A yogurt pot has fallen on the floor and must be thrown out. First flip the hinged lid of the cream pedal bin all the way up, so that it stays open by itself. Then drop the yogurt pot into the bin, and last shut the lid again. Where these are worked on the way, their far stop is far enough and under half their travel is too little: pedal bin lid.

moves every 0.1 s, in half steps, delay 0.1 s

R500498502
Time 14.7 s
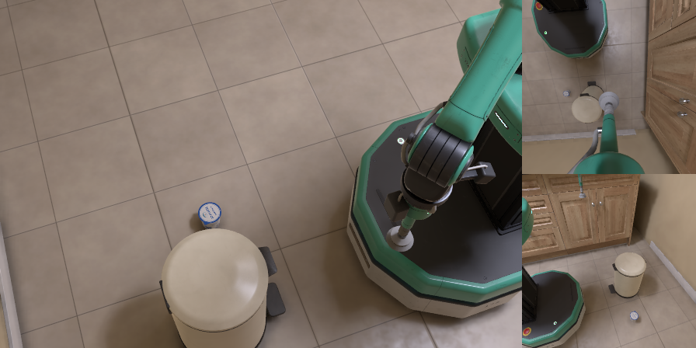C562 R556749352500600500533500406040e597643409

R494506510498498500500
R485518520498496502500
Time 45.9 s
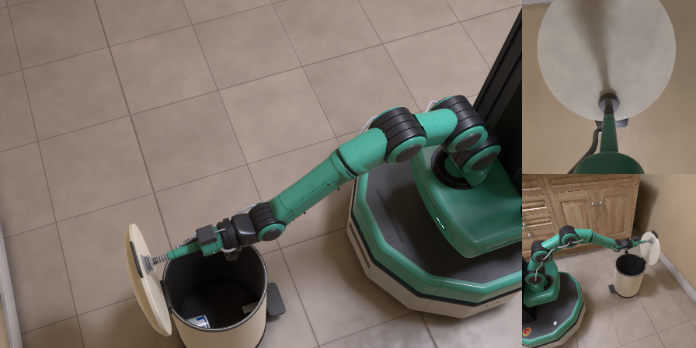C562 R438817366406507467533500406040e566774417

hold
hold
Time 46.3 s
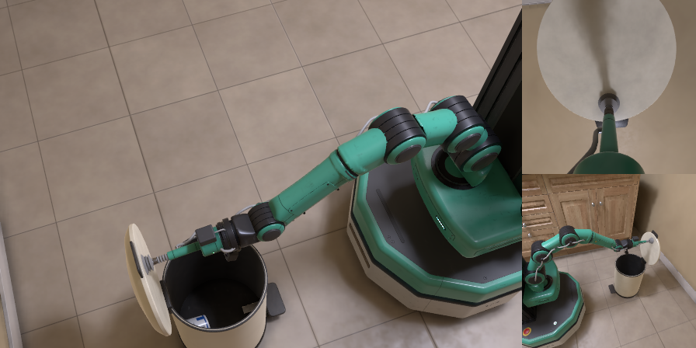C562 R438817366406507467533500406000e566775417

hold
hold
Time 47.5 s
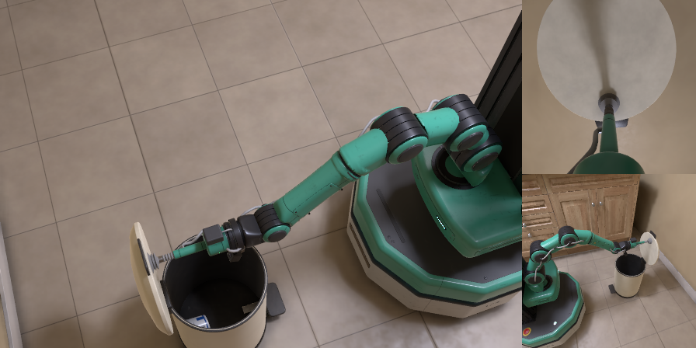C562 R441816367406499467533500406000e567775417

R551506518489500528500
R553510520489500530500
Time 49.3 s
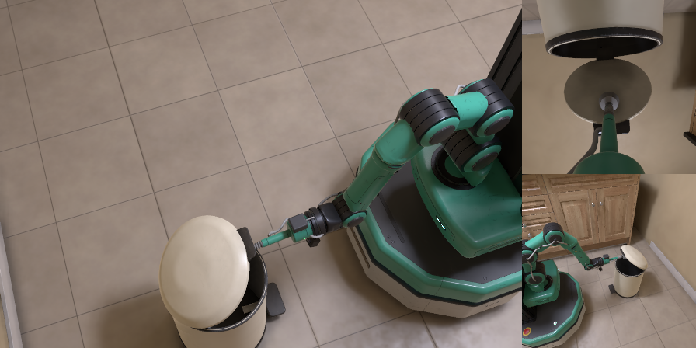C562 R489845384408511463538501407040e583765424

R549564520513496468500
R545562518513496468500
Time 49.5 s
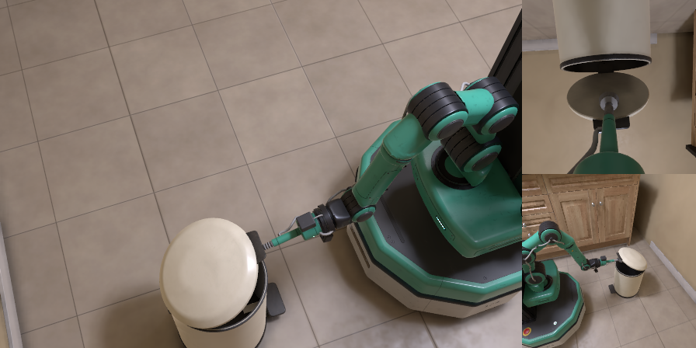C562 R495852386410523462539501408040e586763425

R537558515513498466500
R530552513513498468500
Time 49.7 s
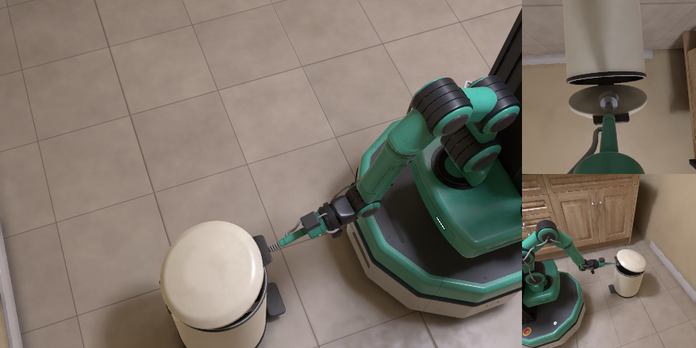C562 R499858387414536463540501408040e587761426

R524542511509498474500
R518534509507498482500
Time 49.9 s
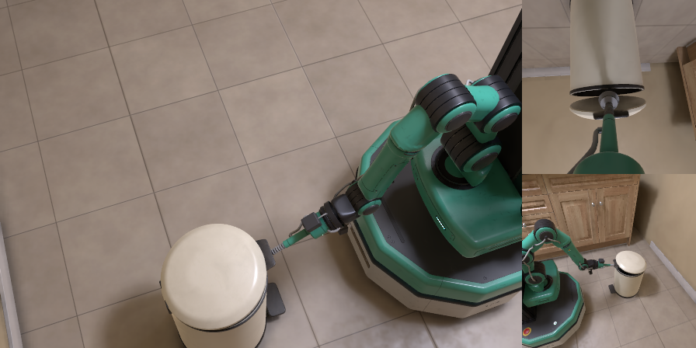C562 R502863388419546464541500409040e588760427

R512528504504498490500
R508522504502500496500
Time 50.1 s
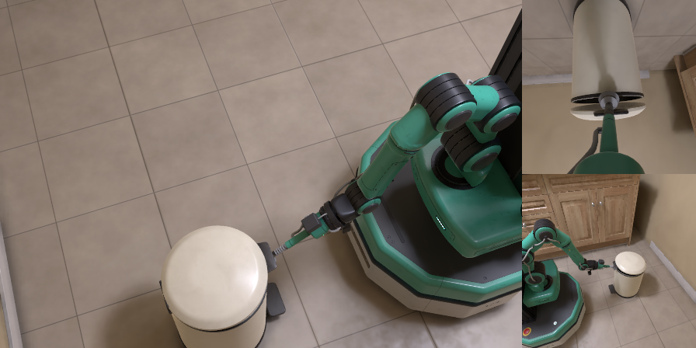C562 R503867389421550464541500409040e588761427

R508516504
R506510502
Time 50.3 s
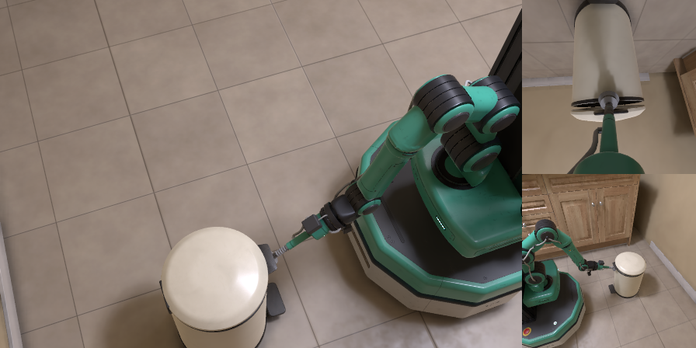C562 R504869389421550465541500409040e587761427

R504508500
R502506500
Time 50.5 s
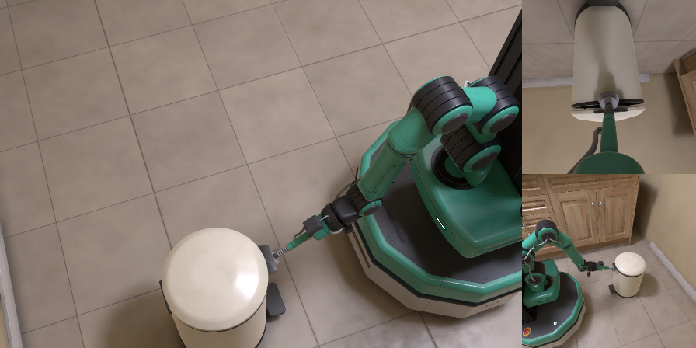C562 R504870389421550465541500409040e586762426

R502506502
R500506502
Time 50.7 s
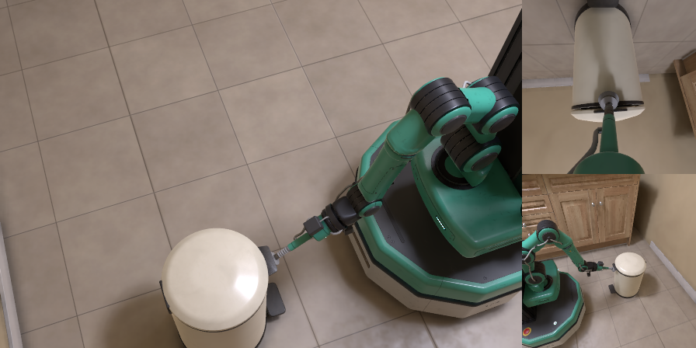C562 R505871389421550465541500409040e586763426

R500506502
R502506502
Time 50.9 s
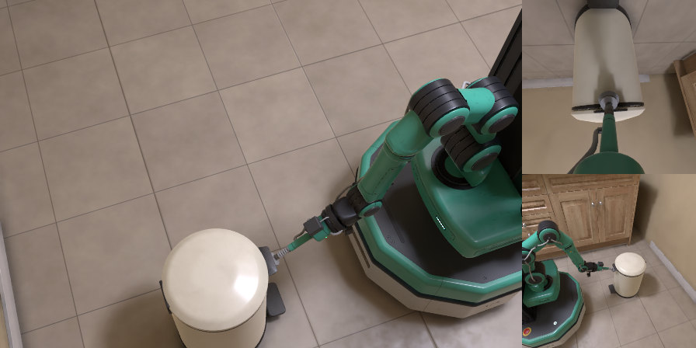C562 R505871389421550465541500409040e585763426

R502506502
R502508500
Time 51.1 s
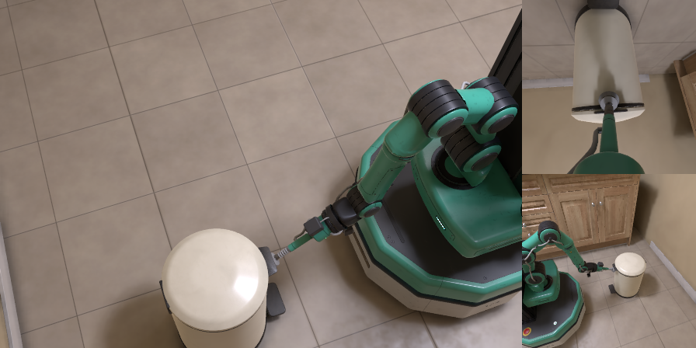C562 R505872390421550465541500409040e584764425

R500508500
R500506500
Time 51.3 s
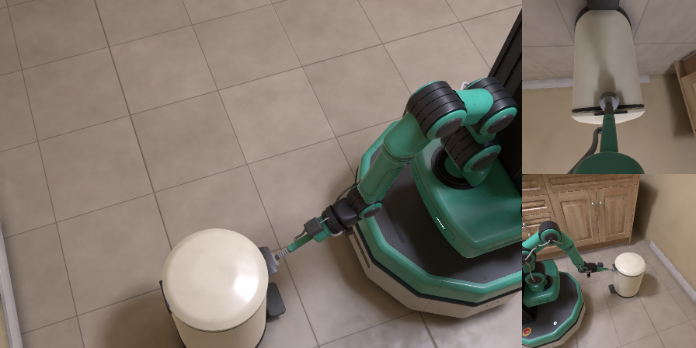C562 R505873389421550465541500409040e584764425

R500504502
hold
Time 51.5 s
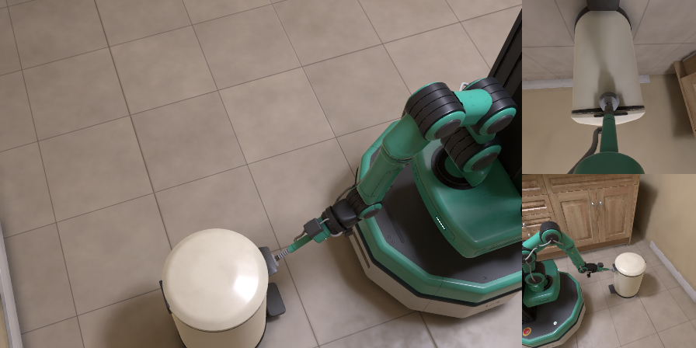C562 R505874389421550465541500409040e583765425

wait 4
R502500502
hold
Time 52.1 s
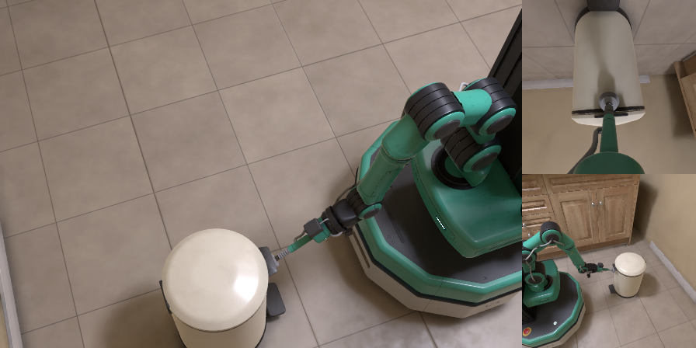C562 R505874390421550465541500409040e583765425

hold
R500498500
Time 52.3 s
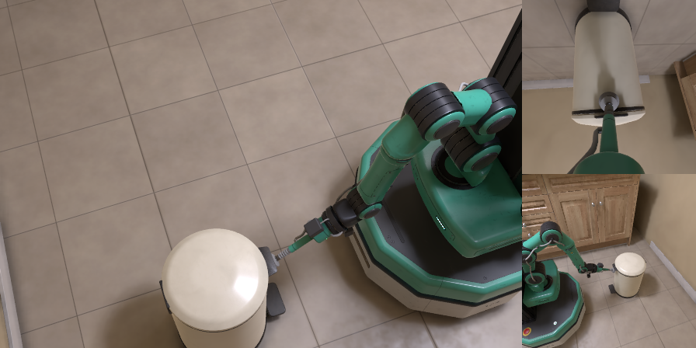C562 R505874390421550465541500409040e583765425

hold
R502498500
R508500504
R516500509
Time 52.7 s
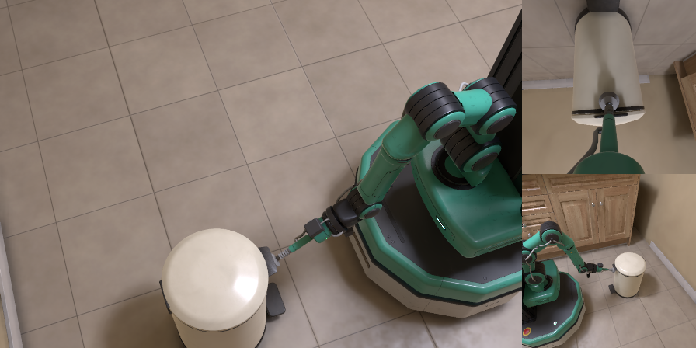C562 R506874390421550465541500409040e584765425

R528496513
R537490519
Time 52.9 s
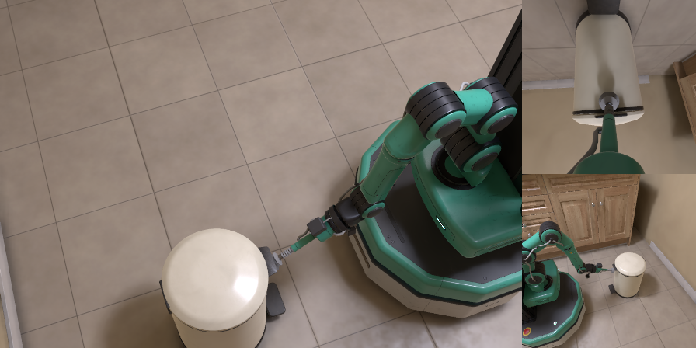C562 R509874391421550465541500409040e585764426

R545474522
R547460522
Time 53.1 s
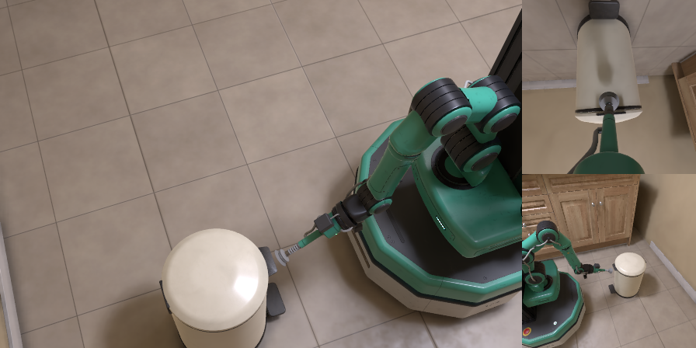C562 R514871393421550465541500409040e589761427

R539454517e547460522
R527456515
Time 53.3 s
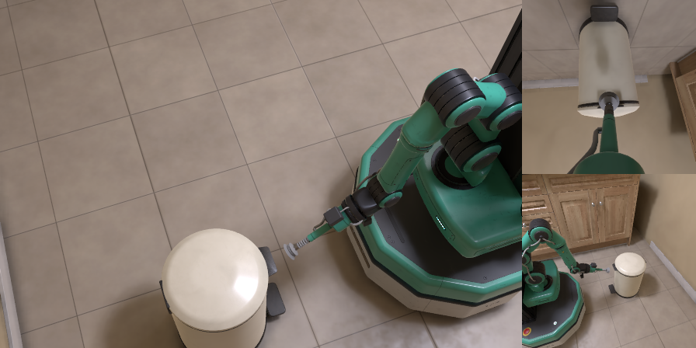C562 R518866395421550465541500409040e595757430

R518462511
R512472506
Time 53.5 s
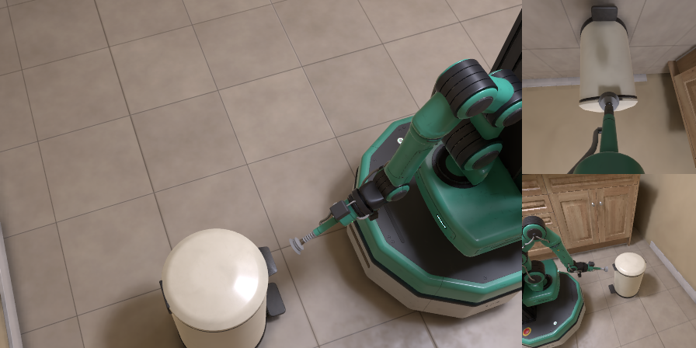C562 R520862397421550465541500409040e599753432

R506482502
hold
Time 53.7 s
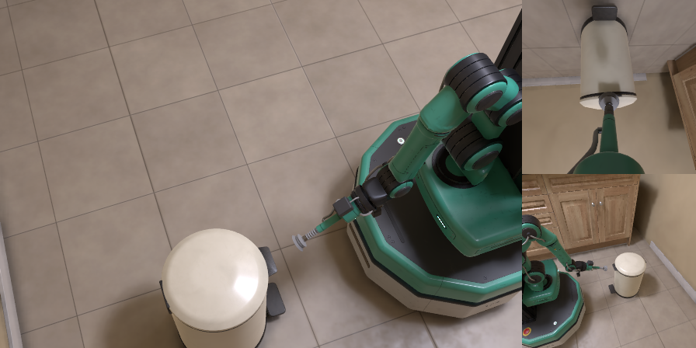C562 R521860397421550465541500409040e602752433

hold
hold
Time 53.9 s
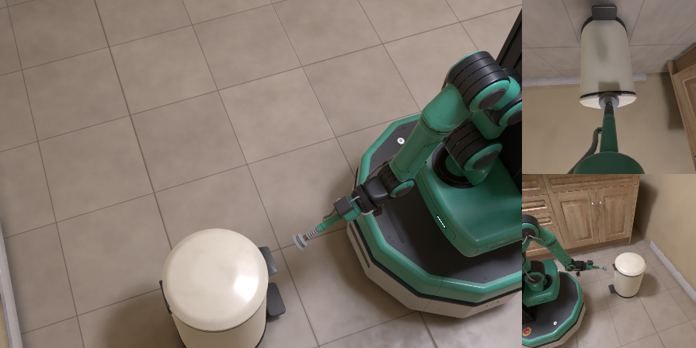C562 R521860397421550465541500409040e602752433

hold
hold
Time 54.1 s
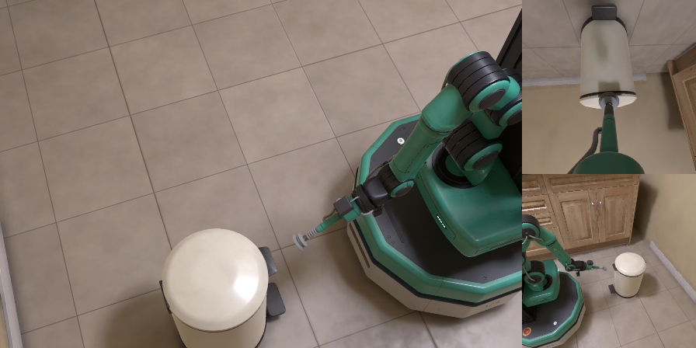C562 R521860397421550465541500409040e602752433

hold
hold
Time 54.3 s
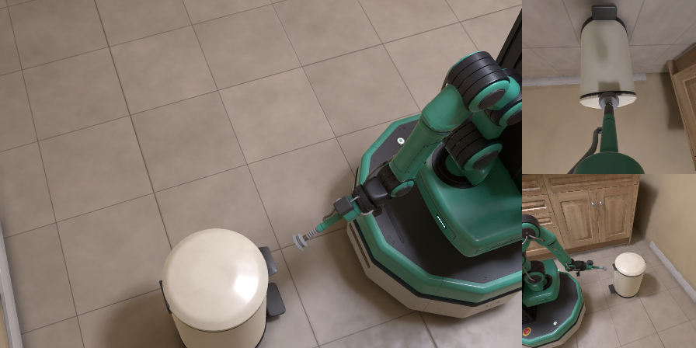C562 R521860397421550465541500409040e602752433

hold
R500500502
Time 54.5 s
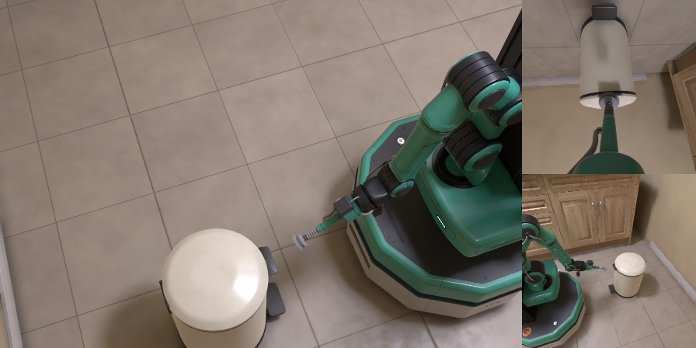C562 R521860397421550465541500409040e602752433

done
